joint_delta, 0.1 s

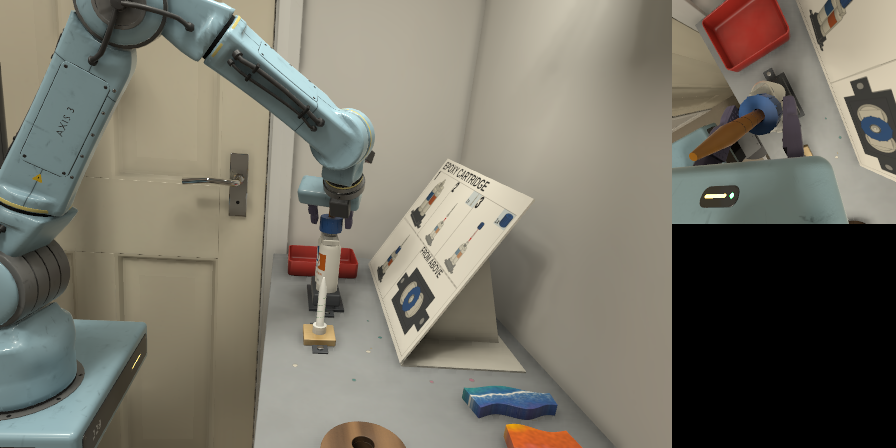R joints 12 20 23 105 21 53 80, 547 158 1008, 17 56 -81, 96 -30 -1, 52. Torso joints 427. Camera 434 -650 1222, 11 96 -26, 99 -9 9

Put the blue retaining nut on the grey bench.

R449447448569564358676500
